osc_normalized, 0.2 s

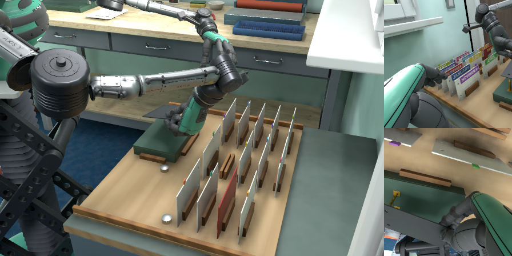R 436 -154 118, -71 64 -29, 8 -34 -94, 0, tips 15 41 124, 24 53 126, 6 54 125, -10 43 56, -22 42 51. L 573 129 137, -14 -61 -78, -55 71 -45, 96, tips 15 12 123, 21 -106 124, 4 -106 125, -13 -107 122, -28 -104 102. Base. Camera 446 -974 580, 5 86 -52, 100 -6 0

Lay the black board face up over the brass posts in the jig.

[-0.005, 0.004, -0.044, 0.025, -0.037, 0.029, 1.00, 0.000, 0.000, 0.000, 0.000, 0.000, 0.000, 0.000, 0.000, 0.000, 0.000, 0.000, 0.000, 0.000, 0.000, 0.000, 0.000, 0.000, 0.000, 0.000, 0.000, 0.000, -1.00, 0.000, 0.000, 0.000, 0.000, 0.000, 0.000, 0.000, 0.000, 0.000, 0.000, 0.000, 0.000, 0.000, 0.000, 0.000, 0.000, 0.000, 0.000]
